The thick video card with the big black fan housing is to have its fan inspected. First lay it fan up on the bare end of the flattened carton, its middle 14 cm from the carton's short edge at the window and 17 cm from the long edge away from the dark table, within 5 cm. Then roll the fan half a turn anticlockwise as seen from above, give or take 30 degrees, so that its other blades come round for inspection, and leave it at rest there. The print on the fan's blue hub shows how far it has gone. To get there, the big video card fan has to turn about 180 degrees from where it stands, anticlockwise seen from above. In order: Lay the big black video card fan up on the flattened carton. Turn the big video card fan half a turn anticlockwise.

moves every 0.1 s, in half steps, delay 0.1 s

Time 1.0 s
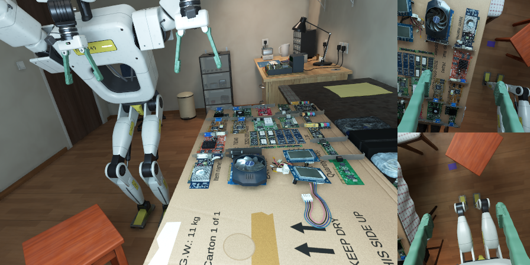C523 R381529488500600500401500515124e309436486 L497526448500600500401500515124e524431515

hold
L506508494497500501500
L515522485495500502500
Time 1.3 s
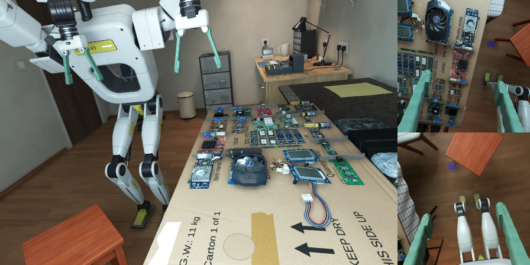C523 R381529488500600500401500515124e309436486 L498527447500600499401500515124e524432515

L528540474490502501500
L542556461485502503500
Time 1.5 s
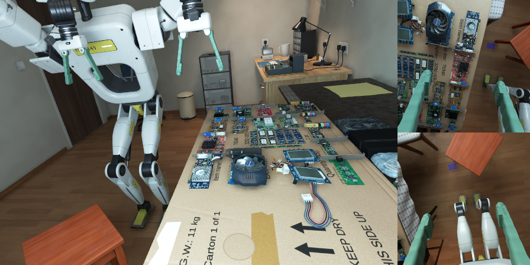C523 R381529488500600500401500515124e309436486 L501531445499600496401500516124e527435515

L549568452482502504500
L553574449480502503500
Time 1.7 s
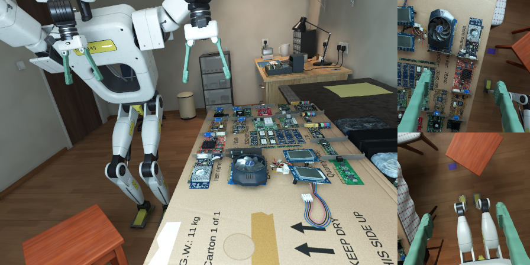C523 R381529488500600500401500515124e309436486 L506539439497599490401499517124e531442515

L553574449478502502500
L553574449478502502500
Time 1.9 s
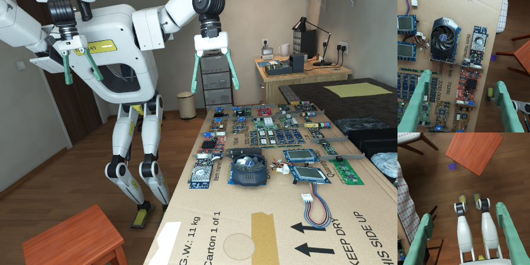C523 R381529488500600500401500515124e309436486 L512547434496598482402499517124e536450515

L554574447477502504500
L552576446477502504500
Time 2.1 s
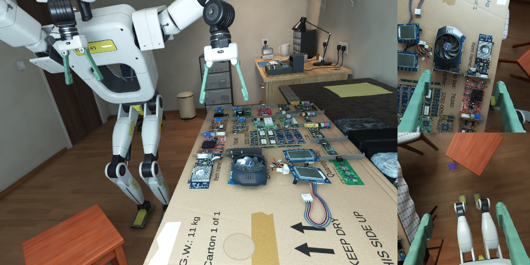C523 R381529488500600500401500515124e309436486 L518555428494597475402499518124e540459516

L549578447478502502500
L546580450478502502500
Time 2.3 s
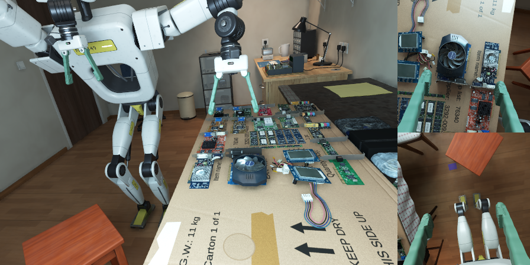C523 R381529488500600500401500515124e309436486 L523564422493594468402499519124e543467516

L537578454478502502500e518574505
L524576461480500503500
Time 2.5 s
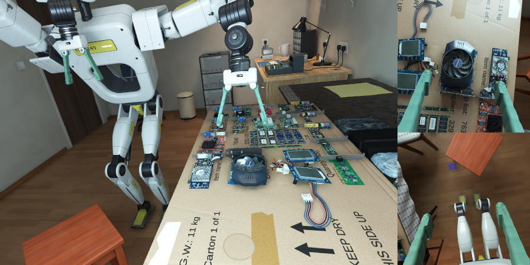C523 R381529488500600500401500515124e309436486 L528573417491592461402499520124e545475517

L514562471485500503500
L505544482488500500500
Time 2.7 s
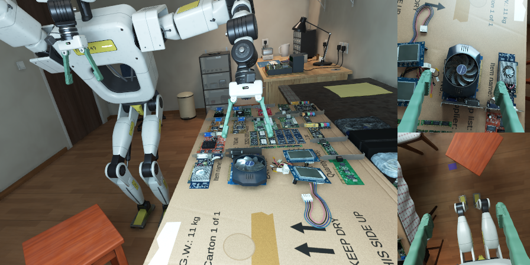C523 R381529488500600500401500515124e309436486 L529580414490589456402499520124e546482517

L500524488
Le499504497
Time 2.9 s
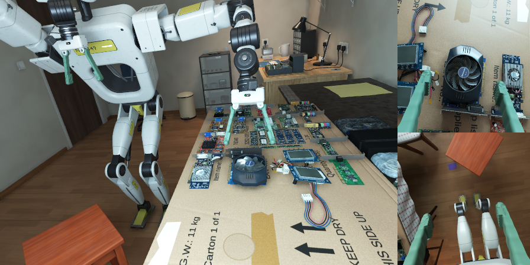C523 R381529488500600500401500515124e309436486 L530583413490588454402500520124e547485518

hold
hold
